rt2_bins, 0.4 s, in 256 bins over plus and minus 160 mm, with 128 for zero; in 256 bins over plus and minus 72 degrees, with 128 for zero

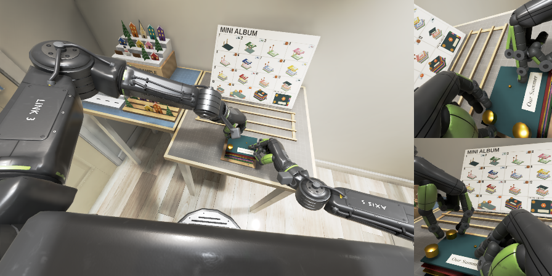R 378 -134 63, 38 65 -66, 92 -17 37, 0, tips 21 44 80, 17 50 125, 6 44 74, -10 40 66, -22 39 60. L 430 -63 73, -1 0 -100, -60 80 1, 25, tips 15 -27 124, 24 -67 125, 6 -67 125, -10 -40 63, -21 -39 58. Base. Head 5 57. Camera 91 5 548, 55 5 -83, 9 -100 0

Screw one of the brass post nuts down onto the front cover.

0 128 128 128 128 128 128 255 128 128 128 128 128 128 128 128 128 128 128 128 128 128 128 128 128 129 128 128 205 191 128 128 128 128 128 128 128 128 128 128 128 130 128 127 128 128 128 128 128 128
